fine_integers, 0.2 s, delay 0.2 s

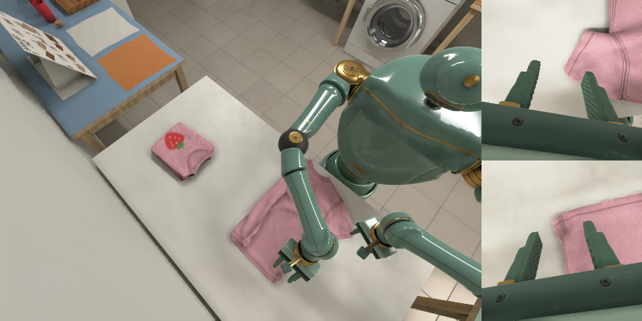R 679 18 115, 50 0 -87, 0 -100 0, 51. L 432 138 117, 7 -2 -100, -40 -92 -1, 51. Base. Camera 756 -76 948, -28 -31 -91, -70 71 -2
67856,1801,11494,30317,-38,8137,5100,43243,13759,11750,30647,-6435,1144,5077,0,0,0

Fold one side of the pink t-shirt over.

68002,2744,8840,30331,-49,8149,4600,42389,11648,9128,29975,-9112,190,4577,2,11,0
